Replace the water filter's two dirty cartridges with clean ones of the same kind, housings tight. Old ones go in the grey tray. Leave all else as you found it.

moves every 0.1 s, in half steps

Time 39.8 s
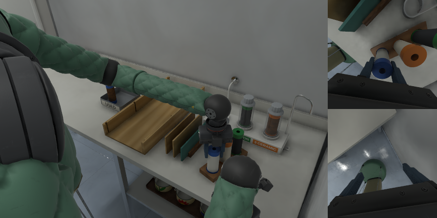C535 R533669353500600500559500419110e474658250 L532676428500600500600500501044e428620499

L498498499500500500490
L496498500500500500490
hold
hold
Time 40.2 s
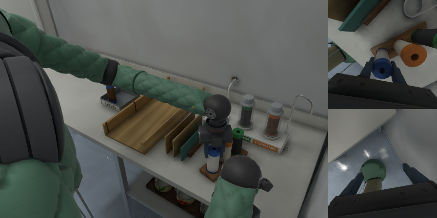C535 R533669352500600500559500419110e474658250 L532676428500600500600500501044e428620499

hold
hold
L498482499
L498464499
L497438501
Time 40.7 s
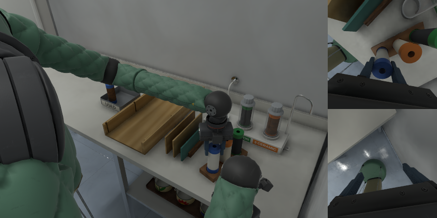C535 R533669353500600500559500419110e474658250 L532671428500600500600500501044e429619500

L496418503
L498400504
L499398506
L502400517500498500500e521456520
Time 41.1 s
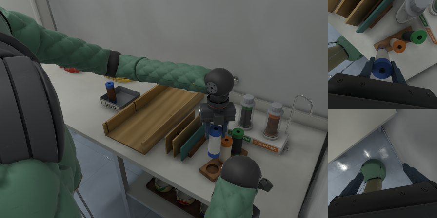C535 R533669353500600500559500419110e474658250 L532650429500600500600500501044e432613503

L506404532e522430536
L510416555500498500500e514416546
L514430573500498500500e501430541
L519456584500498500500
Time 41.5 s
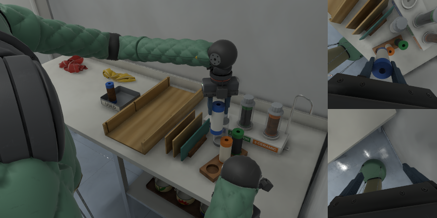C535 R533669353500600500559500419110e474658250 L536634442500600500600500503044e433598512

L521476594500498500500
L522488600500498500500
L522496597501498498500
L522498600501496498500
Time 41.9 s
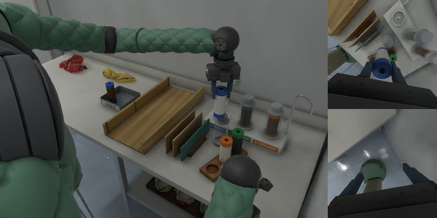C535 R533669353500600500559500419110e474658250 L542633463500600500600500504044e429592517

L521496601
L522496600
L522500600501498498500
L522514597
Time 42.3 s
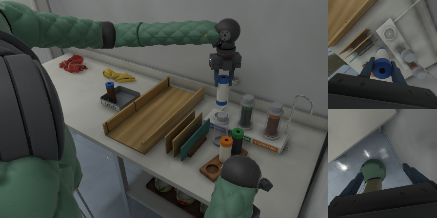C535 R533669353500600500559500419110e474658250 L547633485500600500600500506044e426588520

L521530590502498501500
L517552575502496501500
L513570557
L506582537501498498500
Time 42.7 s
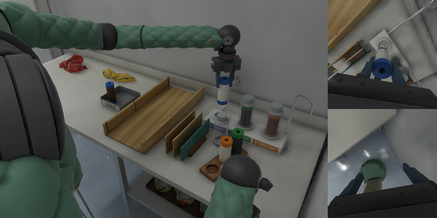C535 R533669353500600500559500419110e474658250 L551646501499600500600501508044e426589520

L502582522
L499562506501498498500
L498540499
L498516499
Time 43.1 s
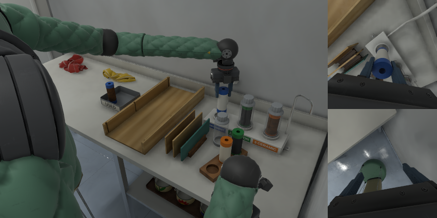C535 R533669353500600500559500419110e474658250 L552659503500600500600500509044e426595517

hold
hold
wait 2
L498502499
L499506497
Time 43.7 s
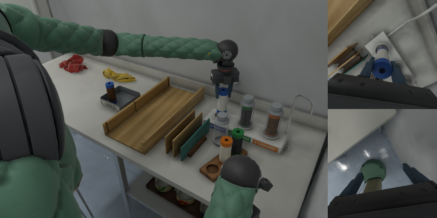C535 R533669353500600500559500419110e474658250 L552660503500600500600500509044e426595517

L497512496
L496516498
L496522498
L498522499
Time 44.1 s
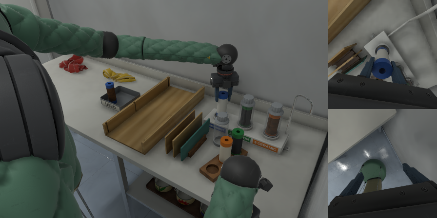C535 R533669353500600500559500419110e474658250 L552665502500600500600500509044e426597516

L498522499
L497518501
L497510501
hold
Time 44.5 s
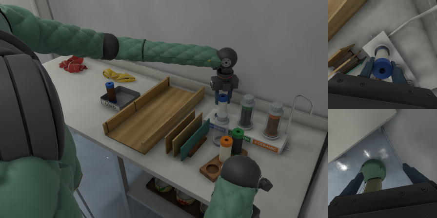C535 R533669353500600500559500419110e474658250 L552668502500600500600500509044e426598515

hold
L496500498499500502522
hold
L496500498500500500500
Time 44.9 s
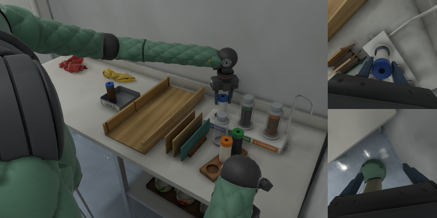C535 R533669353500600500559500419110e474658250 L552668502500600500600500509060e427598515

hold
L497494501
L497484501
L498470499
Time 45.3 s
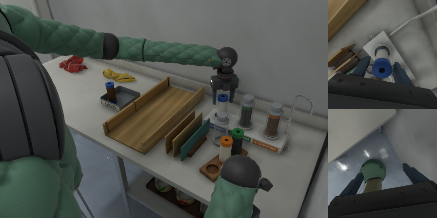C535 R533669353500600500559500419110e474658250 L552666502500600500600500509066e426598515

L498452499
L496440498500498500500
L497442489500490500500
L495456475500480500500
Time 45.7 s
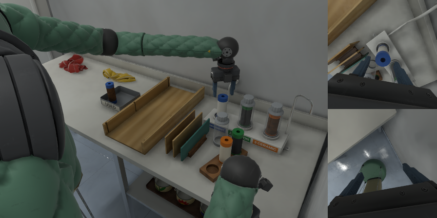C535 R533669353500600500559500419110e474658250 L552655501500600500599500515066e426595517

L489468451500474500500
L485480429500472500500
L485488413500470500500
L485494408500470500500
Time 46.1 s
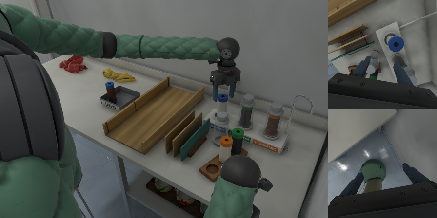C535 R533669353500600500559500419110e474658250 L549652485500600500593500536066e426597516

L486496418500470500500
L485498434500472500500
L488498449498474499500
L493498467497476501500
